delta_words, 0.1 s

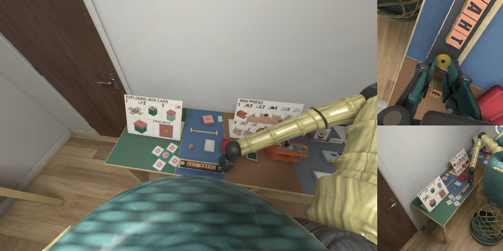R 215 768 281, 0 100 0, -3 0 100, 22. Base. Camera 820, 0 78 62, 100 0 0

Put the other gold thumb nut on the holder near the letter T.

R left 1 up 1 near 2 cw 6 close 6
